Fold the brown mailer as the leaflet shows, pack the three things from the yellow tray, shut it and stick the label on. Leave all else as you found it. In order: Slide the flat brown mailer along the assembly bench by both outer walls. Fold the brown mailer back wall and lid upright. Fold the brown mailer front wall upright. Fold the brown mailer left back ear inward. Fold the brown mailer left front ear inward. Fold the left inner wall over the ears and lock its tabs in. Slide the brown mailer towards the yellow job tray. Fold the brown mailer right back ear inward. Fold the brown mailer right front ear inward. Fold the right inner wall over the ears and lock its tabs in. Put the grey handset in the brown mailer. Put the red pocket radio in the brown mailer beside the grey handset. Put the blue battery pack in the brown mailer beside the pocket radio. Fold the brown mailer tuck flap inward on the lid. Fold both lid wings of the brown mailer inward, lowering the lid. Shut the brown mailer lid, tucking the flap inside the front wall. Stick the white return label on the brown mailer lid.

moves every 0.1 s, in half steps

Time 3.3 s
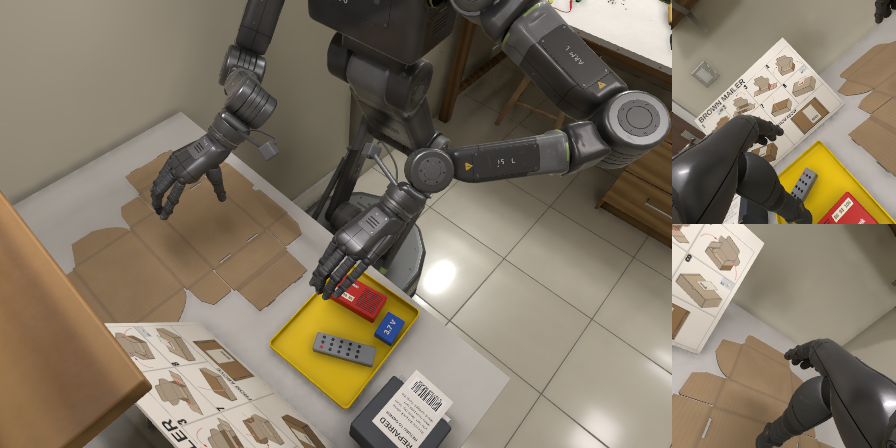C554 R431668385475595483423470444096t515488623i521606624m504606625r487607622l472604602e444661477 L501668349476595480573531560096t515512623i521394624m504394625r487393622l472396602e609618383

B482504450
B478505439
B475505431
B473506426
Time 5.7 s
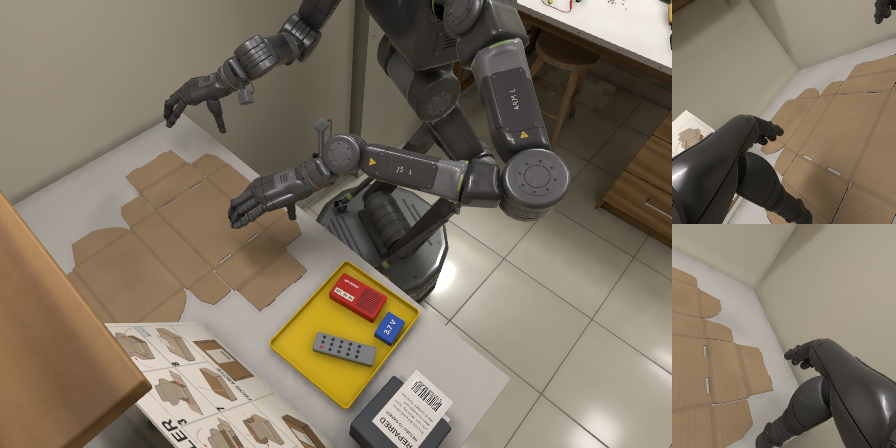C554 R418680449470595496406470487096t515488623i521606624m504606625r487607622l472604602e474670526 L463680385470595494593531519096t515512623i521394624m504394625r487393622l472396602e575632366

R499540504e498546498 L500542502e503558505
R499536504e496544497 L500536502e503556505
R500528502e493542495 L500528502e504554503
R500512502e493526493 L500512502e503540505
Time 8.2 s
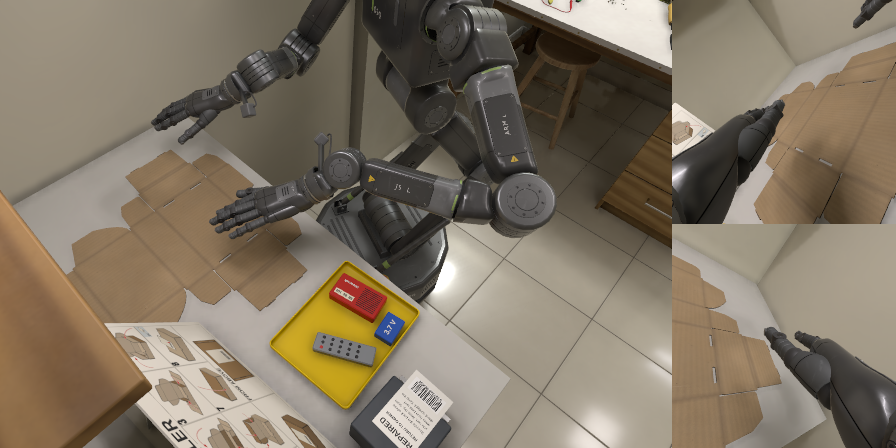C554 R418687449470595496406470487035t568595579i526640601m504649606r483640602l463616593e473681525 L463687385470595493593531519028t555396574i526360601m505347602r482355598l460377585e575647367

Rt489508496
R500500500t493504499i500502497m500504496l499503496 L500500502
R498514484500496500500r500501499l499502497 L505522495500492500500
R496532461500490500500 L512552486500484500500
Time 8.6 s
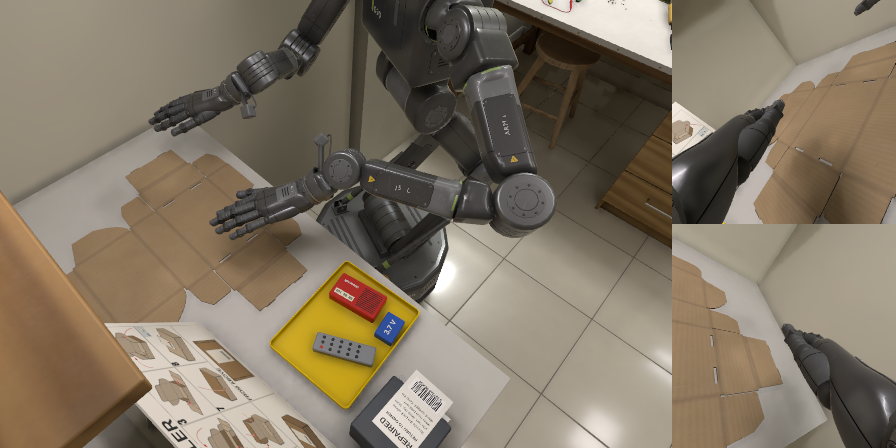C554 R418688448470595496406470486029t556603575i526640601m505654602r483644598l460621587e473681525 L464689384470595493593531521028t555396574i526359601m505347602r482355598l460377585e576648368

R494548443500484500500 L517578480500478500500
R494558432498482502500t501500499l500501499e495490479 L517590478500474500500
R494564430498482502500e482480481 L512584484500480500500
R491568436498482502500t500500499e472472482 L507568491500488500500
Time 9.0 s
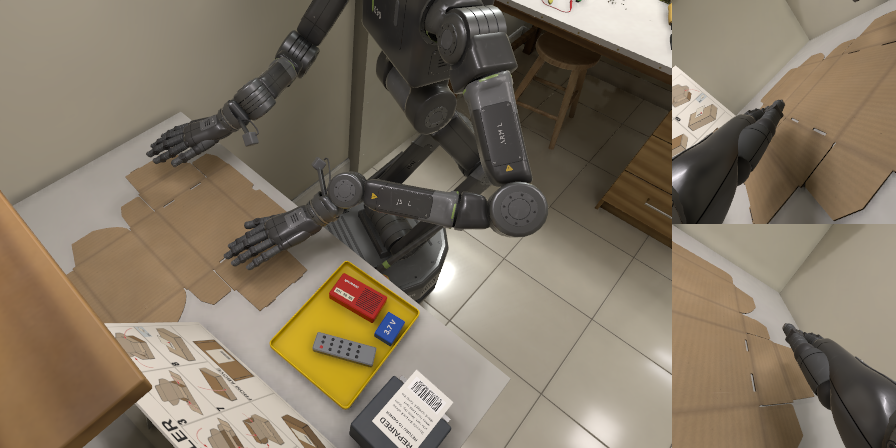C554 R417700434470595492408469475028t556604574i526640601m505654602r483645597l460623585e472679520 L467706380471595489588531536028t555396574i526359601m505347602r482355598l460377585e578658374

R492564456498486500500t499500500e480478485 L503540496
R495554477498492500500e489488492
R499532492e494496497
R500512498e498498498
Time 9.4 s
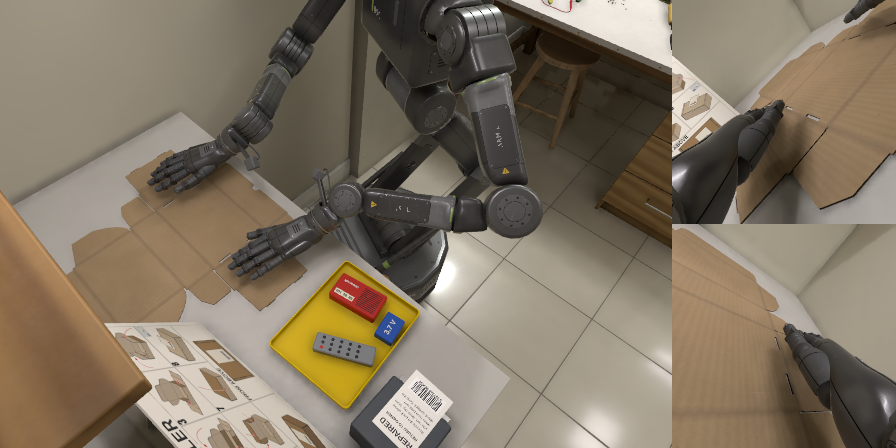C554 R415711427471595490410469469028t555604574i526640601m505653602r483645597l460623585e469675518 L467712379472595488588531537028t555396574i526359601m505347602r482355597l460377585e579661376

R502500502
hold
R500500502 L500500502
R500516502 L500516502
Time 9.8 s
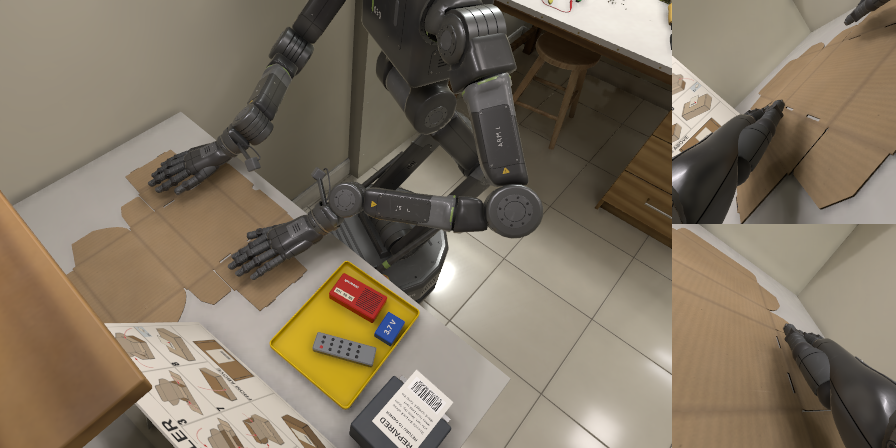C554 R416712427471595490410469469028t555604574i526640601m505653602r483645597l460623585e469675518 L467711379472595488588531537028t555396574i526359601m505347602r482355597l460377585e579661376

R500534502e500500498 L502534502
R502540502e496496499 L501540504
R500532502e494494499 L502532502
R500526502 L500526502
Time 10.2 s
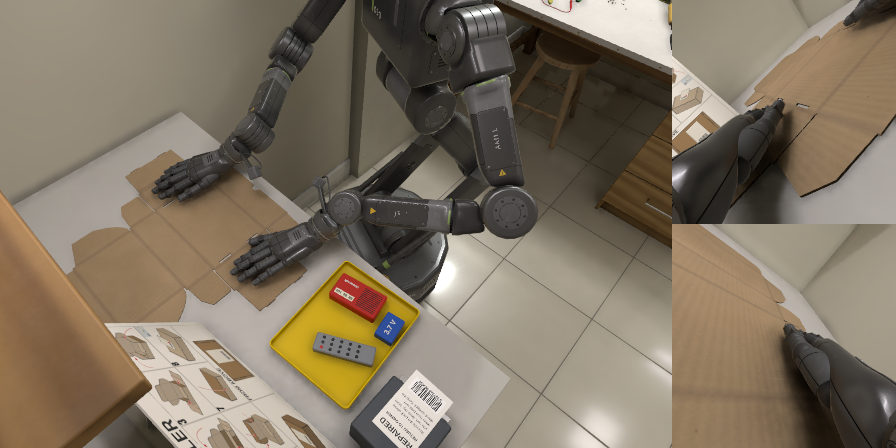C554 R416718427470595489410468469029t555604574i526642599m505654602r483645597l460623585e468675518 L467718379471595488587531537029t555396574i526358599m505346602r482355597l460377585e579665379

R501526506i501502497 L502524502i501498497
R509522520 L510522518
R519518539 L521518537
R525516552503500494500i501496503 L529514551503498494500i502504503m500504505
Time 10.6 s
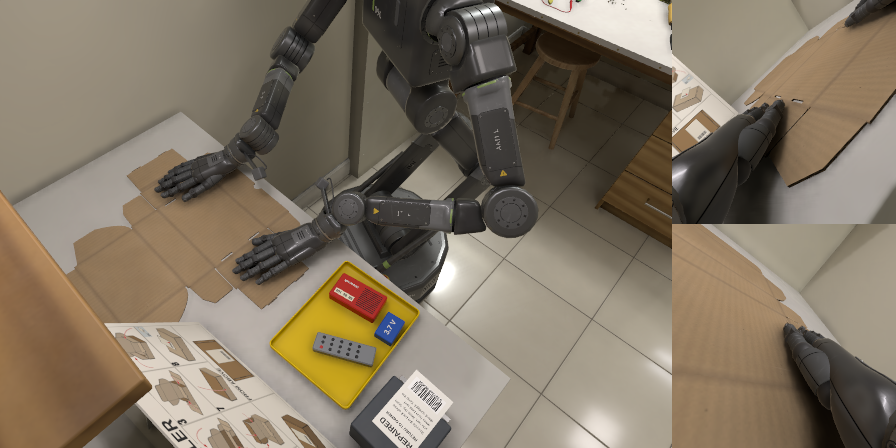C554 R417720430468594488411466469032t555604574i527645595m505657598r483647595l460623585e469677522 L469720382469594487586534537032t555396574i525355595m504343598r482353595l460377585e581668382

R525514552i500496504m499496504r499498503 L531512553i502504504r501503503
R523514548i500496503m498496505r499497504 L529510551i503502501m501505506r501503504
R524514546503500492500i500498501m498495506r498496504 L530512547501500492500i503502500m501506506r501504504
R522514542i499495503r498497504e500508540 L526512542i503505503m501506507r501504505
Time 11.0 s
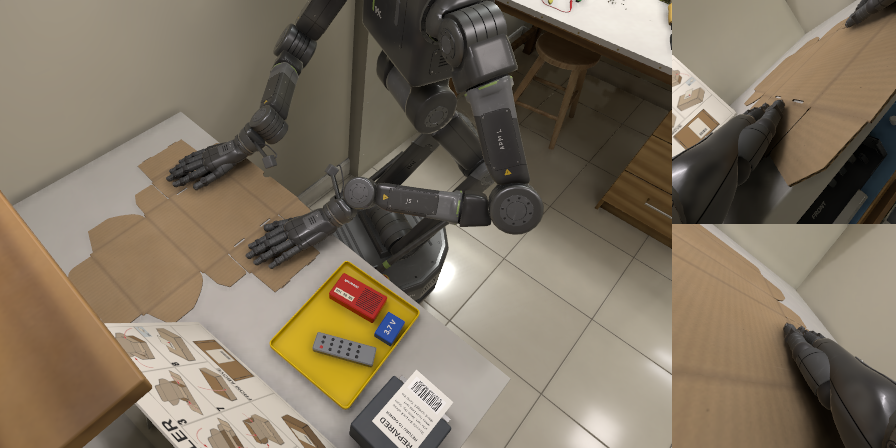C554 R422720439468594488412466468032t555604574i528645595m505656599r483647595l460623585e470681532 L474720391469594486586534538032t555396574i526354595m504344599r482353595l460377585e585670386

R519514539i499498500m498494507r498496504 L521512537503500492500i503503501
R510514528m498493507r498496505 L514510526i502502500r501505505
Ri500501497m498493508r498495505 Lm501507508r501505506
R501514508i500502497m498492509 L503512507i501502502m501508509
